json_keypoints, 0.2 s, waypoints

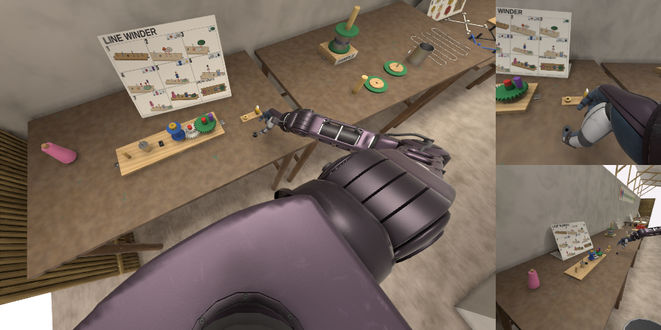R 436 -285 79, 29 52 -80, 88 -48 1, 30, tips 13 10 104, 12 68 105, 5 37 62, -9 34 56, -18 33 50. Base. Head -30 66. Camera 101 -33 631, 35 -20 -91, -50 -87 0
{"arm": {"points": [400.8, -347.2, 175.1, 413.9, -273.2, 78.4, 457.6, -297.0, 78.8], "thumb": [13.1, 10.1, 104.5], "index": [12.1, 68.4, 105.2], "middle": [5.3, 36.6, 62.4], "ring": [-8.6, 33.9, 55.6], "little": [-18.1, 33.1, 50.4]}, "base": [0.0, 0.0, 0.000], "head": [-0.524, 1.149]}

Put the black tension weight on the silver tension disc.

{"arm": {"points": [391.5, -369.1, 160.2, 405.8, -295.8, 63.1, 448.9, -320.6, 63.5], "thumb": [12.9, 10.1, 104.4], "index": [12.1, 68.5, 105.2], "middle": [5.3, 36.6, 62.5], "ring": [-8.7, 33.9, 54.9], "little": [-17.9, 33.1, 50.5]}}
